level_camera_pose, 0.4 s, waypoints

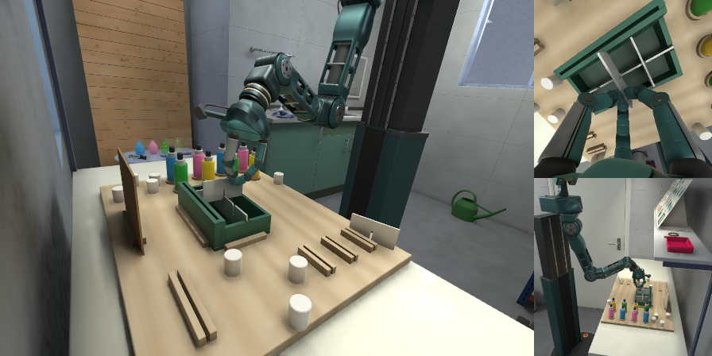R -52 191 487, -15 99 -8, 40 14 91, 0, tips 0 -5 151, 9 5 152, -5 3 151. Base. Camera 1158, 3 35 94, 100 -8 0
R487548372485599492540514591000t500500500i500500500m500500500 B500500500

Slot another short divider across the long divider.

R487559372485598491540514590056t500534470i457475452m541476451
